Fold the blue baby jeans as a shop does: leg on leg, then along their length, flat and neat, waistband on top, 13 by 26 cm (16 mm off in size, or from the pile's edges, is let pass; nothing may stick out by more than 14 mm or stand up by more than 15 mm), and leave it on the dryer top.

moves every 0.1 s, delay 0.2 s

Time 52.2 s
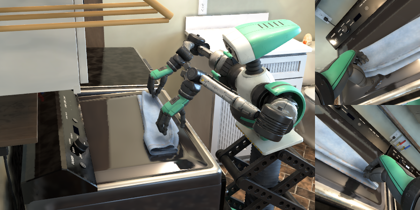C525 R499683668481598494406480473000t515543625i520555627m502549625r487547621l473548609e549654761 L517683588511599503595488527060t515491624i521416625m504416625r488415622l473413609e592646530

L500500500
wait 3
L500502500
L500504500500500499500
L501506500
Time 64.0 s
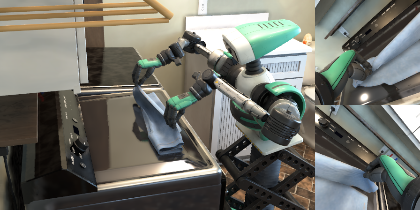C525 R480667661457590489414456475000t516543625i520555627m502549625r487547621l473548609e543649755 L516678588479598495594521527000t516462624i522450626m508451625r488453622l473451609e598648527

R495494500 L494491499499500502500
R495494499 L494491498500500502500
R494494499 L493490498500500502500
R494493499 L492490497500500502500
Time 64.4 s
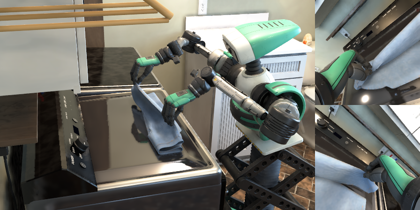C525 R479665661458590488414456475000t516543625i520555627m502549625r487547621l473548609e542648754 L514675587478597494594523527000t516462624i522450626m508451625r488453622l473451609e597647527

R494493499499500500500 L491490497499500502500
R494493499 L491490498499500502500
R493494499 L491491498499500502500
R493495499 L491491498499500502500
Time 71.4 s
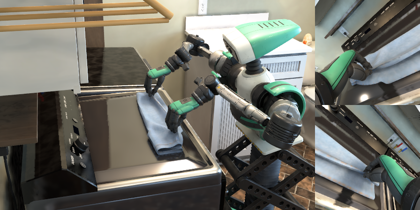C525 R495682668476597493407475474000t515543625i520555627m502549625r487547621l473548609e548654761 L518683588477597494593524527000t516462624i522450626m508451625r488453622l473451609e599650526

R504502501501500498500 L502501501
R503502501500500498500 L502501501e502496500
R503502501500500498500e502497500 L502501500
R502501501 L502501500
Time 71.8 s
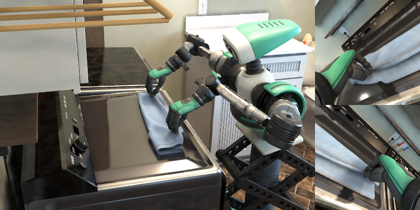C525 R497682668479598494406478473000t515543625i520555627m502549625r487547621l473548609e548654761 L518683588477597493593524526000t516462624i522450626m508451625r488453622l473451609e599651526

hold
hold
hold
hold
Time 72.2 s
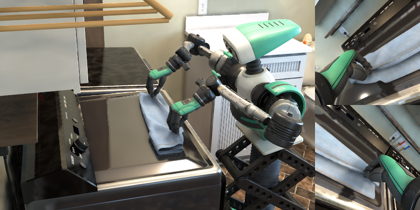C525 R498683668480598494406479473000t515543625i520555627m502549625r487547621l473548609e549653761 L519684588477597493593524526000t516462624i522450626m508451625r488453622l473451609e600649526

hold
R501501500501500499500 L500501500501500499500
R500504500501500496500 L500504500502500496500
R499507500502500495500 L499506499502500493500
R498507500502500494500 L499507499502500492500
R499506500502500495500 L499507500502500493500
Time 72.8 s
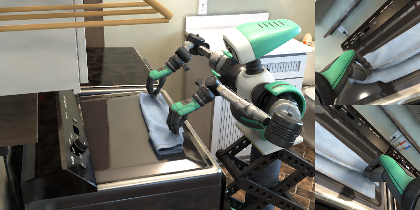C525 R498684668482598495406481473000t515543625i520555627m502549625r487547621l473548609e548653760 L519685588479598494594522527000t516462624i522450626m508451625r488453622l473451609e600650526

R500503500501500496500 L499506500502500495500
R501501500501500497500 L499504500501500496500
L500501500
hold
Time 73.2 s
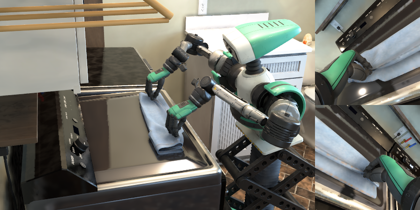C525 R497686668489599497405489473000t515543625i520555627m502549625r487547621l473548609e547653759 L518687588488599497595512527000t516462624i522450626m508451625r488453622l473451609e598650526

hold
R499500500 L500501500
R498501500
R497501499 L499500499
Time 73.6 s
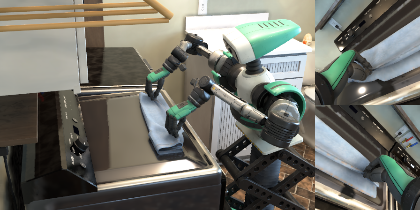C525 R498686668490600498404490473000t515543625i520555627m502549625r487547621l473548609e546652759 L519688588490599497596510527000t516462624i522450626m508451625r488453622l473451609e597650527

R496500499 L498500499
R495500499 L497501499
R495500499 L497501499
R494500499 L497500499
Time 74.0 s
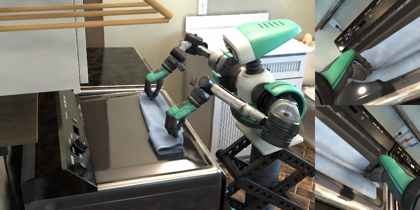C525 R496686668490600498404490472000t515543625i520555627m502549625r487547621l473548609e546652758 L518688588490599497596510527000t516462624i522450626m508451625r488453622l473451609e597650526

R494500498 L497500499
R494500498 L497501499
R494500499 L497501499
R493500499 L497500499
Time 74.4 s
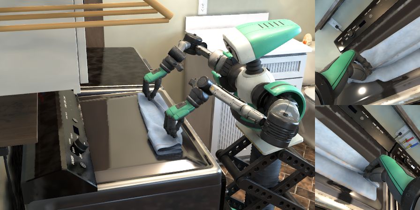C525 R494686667490600498404490472000t515543625i520555627m502549625r487547621l473548609e545652757 L517688587490599497596510527000t516462624i522450626m508451625r488453622l473451609e597650527

R493501498 L497500499
R493500498 L497501499
R494500498 L497501499
R494500499 L497500499
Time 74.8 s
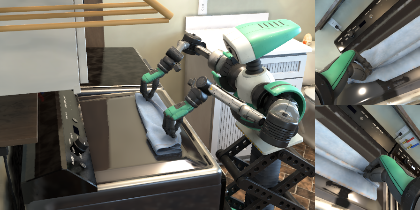C525 R492686666490600498404490472000t515543625i520555627m502549625r487547621l473548609e543652756 L516688587490599497596510527000t516462624i522450626m508451625r488453622l473451609e596650527

R494500499 L497500499
R494500499 L497501499
R495500498 L497501499
R496501499
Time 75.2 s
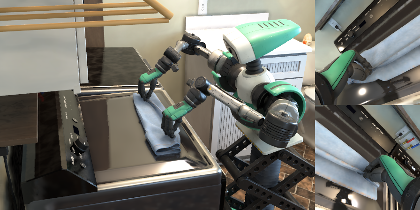C525 R489686666490600498404490472000t515543625i520555627m502549625r487547621l473548609e542651755 L515688587490599497596510527000t516462624i522450626m508451625r488453622l473451609e596650527

R497501499 L498500500
R497500500
R498500500
hold
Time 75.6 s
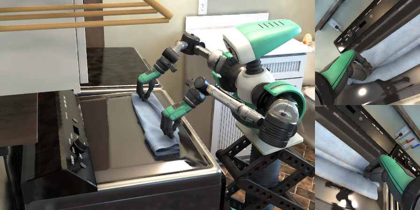C525 R488686665490600498404490472000t515543625i520555627m502549625r487547621l473548609e542651755 L514688587490599497596510527000t516462624i522450626m508451625r488453622l473451609e595650527

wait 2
R500496500499500501500 L500496499500500501500
R500491500499500502500 L500492499
R500488499499500503500 L500489500499500502500
R500487499499500503500 L499488500499500502500
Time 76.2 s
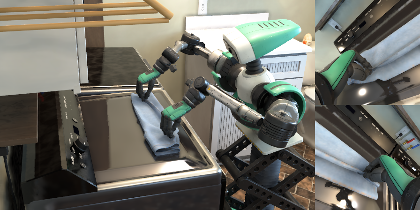C525 R487685665490599497404489473000t515543625i520555627m502549625r487547621l473548609e542651755 L514687587490599497596511527000t516462624i522450626m508451625r488453622l473451609e596650527

R499486499499500503500 L499488500499500502500
R499486500499501503500 L499487499499500502500
R498486499499500504500 L499487500499500503500
R498485499499500504500 L499487500500500503500
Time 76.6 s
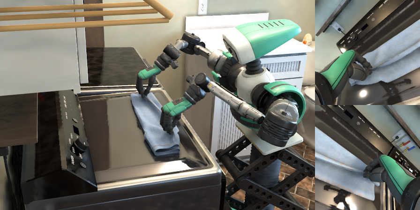C525 R487681665486599496405485473000t515543625i520555627m502549625r487547621l473548609e542650755 L513683586487599496595513527000t516462624i522450626m508451625r488453622l473451609e596649527

R497484499499500504500 L498487500500500503500
R497484499499500504500 L497486499499500503500
R497485499499500505500 L496486499499500503500
R497486498498500505500 L496487499499500503500
